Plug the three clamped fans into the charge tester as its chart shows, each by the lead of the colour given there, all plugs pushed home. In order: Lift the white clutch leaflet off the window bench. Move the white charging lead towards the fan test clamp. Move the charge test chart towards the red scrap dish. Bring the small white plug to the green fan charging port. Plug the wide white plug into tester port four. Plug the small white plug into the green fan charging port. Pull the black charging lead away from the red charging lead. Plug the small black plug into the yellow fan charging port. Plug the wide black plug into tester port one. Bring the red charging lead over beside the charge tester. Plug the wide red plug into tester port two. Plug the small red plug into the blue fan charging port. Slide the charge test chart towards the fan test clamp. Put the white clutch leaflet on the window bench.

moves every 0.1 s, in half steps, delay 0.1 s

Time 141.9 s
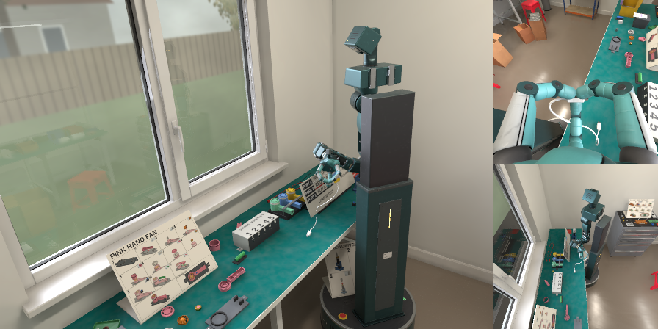C522 R575687619471554421429543556007t500491633i508505633m486508636e637691675

R508578515545516483500
R505580517545512481500
R499582522541506482500
R490584527535502485500
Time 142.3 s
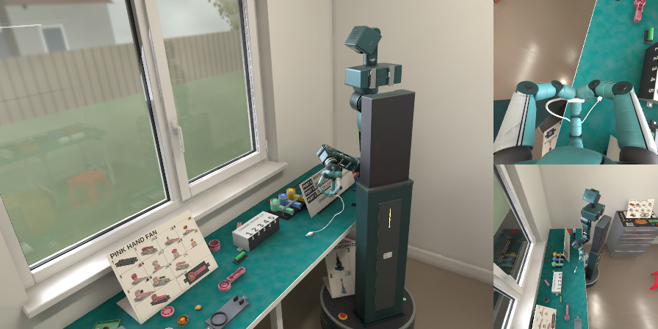C522 R576705623473580447441530575007t500491633i508505633m486508636e641691677

R479586533526500488500
R470586538520500491500
R459584544511502494500
R450582549507502497500
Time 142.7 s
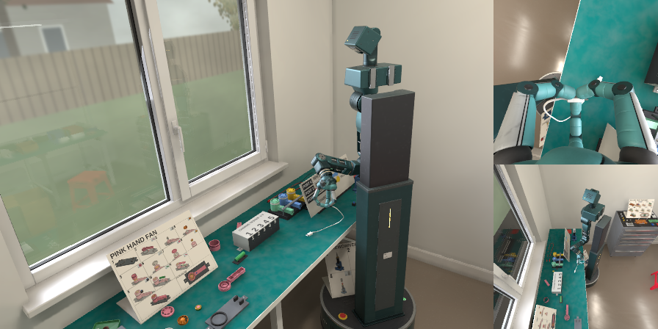C522 R572723630480590461443521579007t500491633i508505633m486508636e637691676

R444580550507502497500
R442576550509502495500
R442572550515506492500
R444568546522510487500
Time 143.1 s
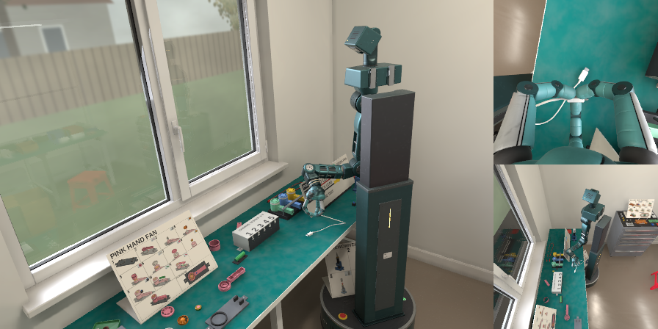C522 R559742642484593467445519581007t500491633i508505633m486508636e627691675

R449562541527514484500
R454558535529516482500
R464552527529514484500
R470544522524512486500
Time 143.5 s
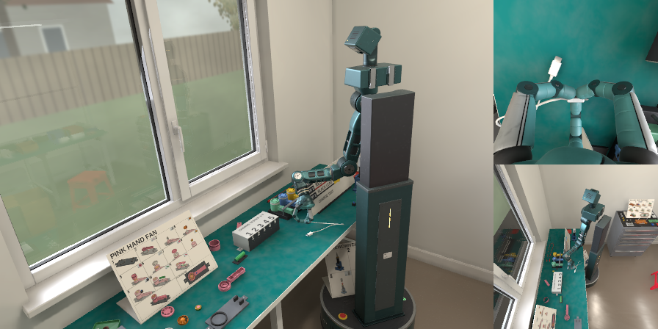C522 R549756652493599487455508589007t500491633i508505633m486508636e611689675

R479534515518508491500
R486526510513504494500
R495520505
R500512500502502500500
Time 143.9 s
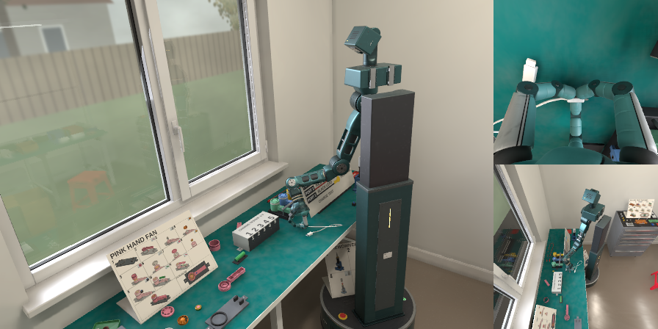C522 R545763655500600500460500592007t500491633i508505633m486508636e601686674

R500508500
R500506500
R500502500
hold
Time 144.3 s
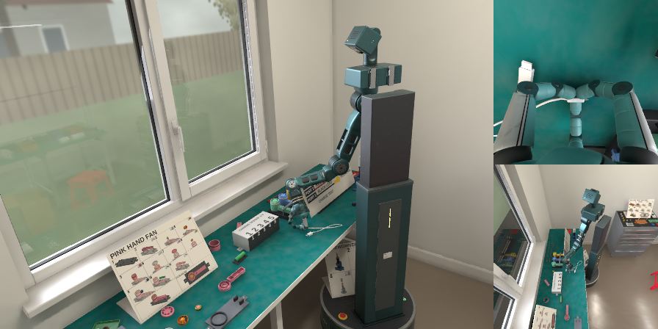C522 R545765655500600500461500592007t500491633i508505633m486508636e600686674

hold
Ri493496495
Rt500500499i497498497m509495494
Rt500493502i505503501m501499498
Rt500488504i510506503m496503501
Rt500488504i511506503m495503501
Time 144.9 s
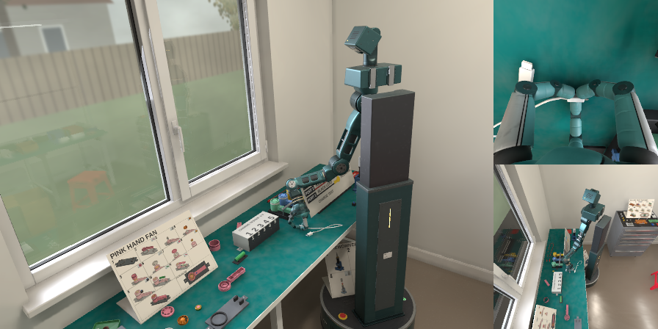C522 R545765655500600500461500592008t500489633i509505633m486508635e600686674

Rt500491502i509505503m494503501
Rt500497500i504502501m497502500
Rm499501500
Rt500501500
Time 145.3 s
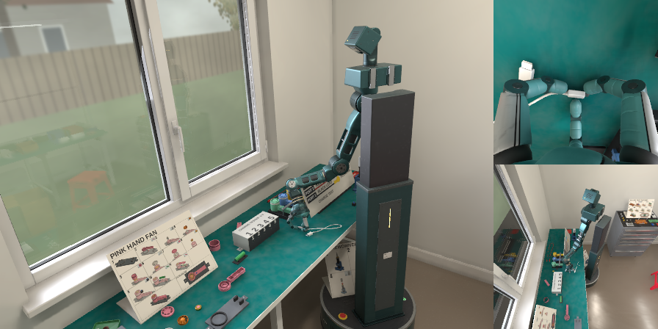C522 R545765655500600500461500592029t500477637i520511636m481511636e600686674

hold
hold
hold
R500498500
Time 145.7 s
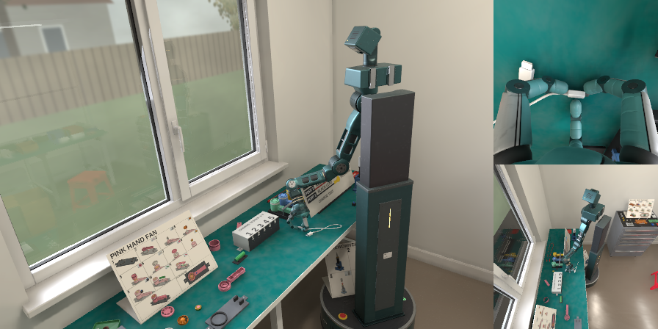C522 R545765655500600500461500592028t500478637i520511636m481511636e600686674

R500498500498500500500
R502496500t500497500i502501500m498501500
R502486500t500494500i505503500m495503500
R500474502
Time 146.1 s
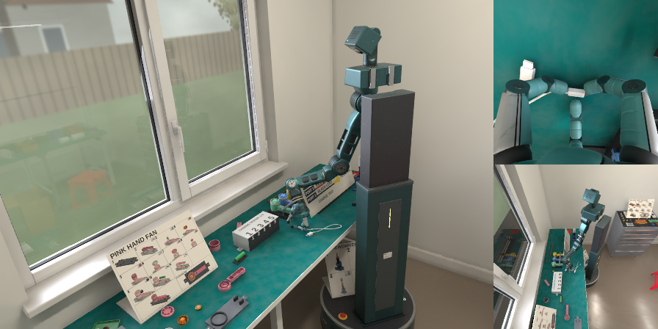C522 R545764655500600499461500592031t500476637i520512636m480512636e601686674

R497460506502508498500
R494446513504516499500
R489432521506528499500
R486422526506540499500
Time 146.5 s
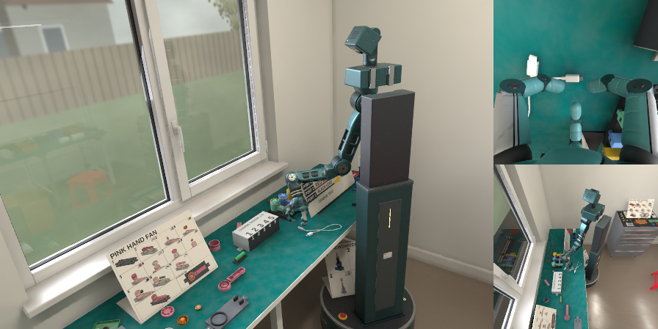C522 R544754657500600502469499595040t500472637i524514637m476514636e603687674

R487416532507548497500
R489414535505550495500
R488412537503550494500
R488410539503550496500
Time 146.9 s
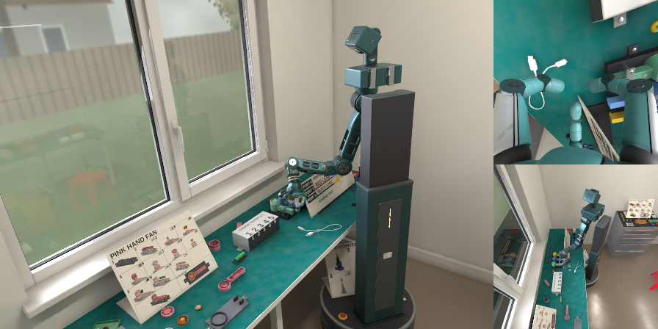C522 R541736664504600505504495600040t500472637i524514637m476514636e605687676

R491412543501552496500
R496418552499552496500
R501424563499554496500
R503432573501556496500
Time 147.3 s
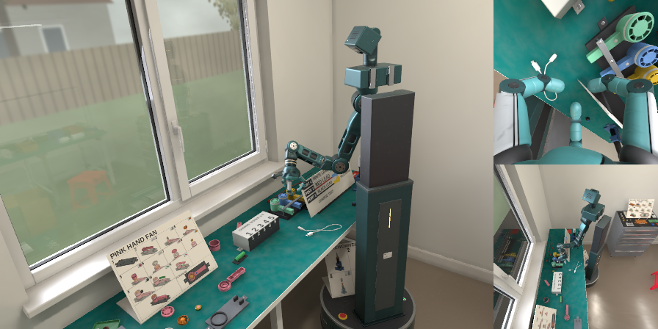C522 R540717674508600502541495591040t500472637i525514637m476514636e602686679

R511446585501558494500
R518458592501562496500
R530472598500564498500
R539484599500564498500
